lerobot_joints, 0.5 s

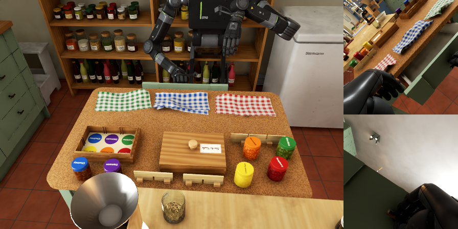R joints 23 31 -46 95 -95 -39 124, 583 -134 763, 92 17 -35, 34 6 94, 2, tips 14 40 123, 21 58 124, 4 55 123, -12 56 122, -28 58 109. L joints 86 33 -59 120 53 -97 58, 493 74 956, 8 -2 -100, -96 26 -9, 55, tips 15 -12 125, 21 -82 126, 4 -82 126, -13 -83 121, -27 -85 109. Torso joints 191. Base. Camera 1715 -55 1590, -75 -10 -66, -11 99 -3
{"right_j1.pos": 23.1, "right_j2.pos": 30.8, "right_j3.pos": -46.3, "right_j4.pos": 94.9, "right_j5.pos": -95.5, "right_j6.pos": -39.1, "right_j7.pos": 124.2, "right_grip.pos": 2, "right_thumb_x.pos": 13.9, "right_thumb_y.pos": 39.5, "right_thumb_z.pos": 122.9, "right_index_x.pos": 21.1, "right_index_y.pos": 57.8, "right_index_z.pos": 124.3, "right_middle_x.pos": 4.1, "right_middle_y.pos": 54.6, "right_middle_z.pos": 122.7, "right_ring_x.pos": -12.1, "right_ring_y.pos": 56.3, "right_ring_z.pos": 121.5, "right_little_x.pos": -28.0, "right_little_y.pos": 58.3, "right_little_z.pos": 109.4, "left_j1.pos": 85.6, "left_j2.pos": 33.0, "left_j3.pos": -58.5, "left_j4.pos": 120.4, "left_j5.pos": 53.1, "left_j6.pos": -97.1, "left_j7.pos": 57.8, "left_grip.pos": 58, "left_thumb_x.pos": 15.0, "left_thumb_y.pos": -11.8, "left_thumb_z.pos": 124.6, "left_index_x.pos": 21.0, "left_index_y.pos": -82.3, "left_index_z.pos": 125.6, "left_middle_x.pos": 3.6, "left_middle_y.pos": -81.8, "left_middle_z.pos": 125.8, "left_ring_x.pos": -12.7, "left_ring_y.pos": -82.8, "left_ring_z.pos": 121.4, "left_little_x.pos": -27.5, "left_little_y.pos": -85.0, "left_little_z.pos": 109.3, "t1.pos": 190.6, "forward.pos": 0.0, "left.pos": 0.0, "turn_left.pos": 0.0}

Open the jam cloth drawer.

{"right_j1.pos": 17.6, "right_j2.pos": 33.2, "right_j3.pos": -45.9, "right_j4.pos": 101.8, "right_j5.pos": -95.0, "right_j6.pos": -41.2, "right_j7.pos": 121.0, "right_grip.pos": 0, "right_thumb_x.pos": 18.5, "right_thumb_y.pos": 64.2, "right_thumb_z.pos": 111.3, "right_index_x.pos": 20.6, "right_index_y.pos": 45.7, "right_index_z.pos": 119.8, "right_middle_x.pos": 4.3, "right_middle_y.pos": 52.5, "right_middle_z.pos": 121.6, "right_ring_x.pos": -12.1, "right_ring_y.pos": 56.2, "right_ring_z.pos": 121.6, "right_little_x.pos": -27.9, "right_little_y.pos": 58.7, "right_little_z.pos": 109.4, "left_j1.pos": 85.6, "left_j2.pos": 33.0, "left_j3.pos": -58.6, "left_j4.pos": 120.5, "left_j5.pos": 53.1, "left_j6.pos": -97.1, "left_j7.pos": 57.8, "left_grip.pos": 57, "left_thumb_x.pos": 15.1, "left_thumb_y.pos": -11.5, "left_thumb_z.pos": 124.6, "left_index_x.pos": 21.0, "left_index_y.pos": -82.5, "left_index_z.pos": 125.6, "left_middle_x.pos": 3.6, "left_middle_y.pos": -82.0, "left_middle_z.pos": 125.8, "left_ring_x.pos": -12.6, "left_ring_y.pos": -83.0, "left_ring_z.pos": 121.5, "left_little_x.pos": -27.6, "left_little_y.pos": -84.8, "left_little_z.pos": 109.3, "t1.pos": 190.9, "forward.pos": 0.1, "left.pos": 0.2, "turn_left.pos": 0.0}
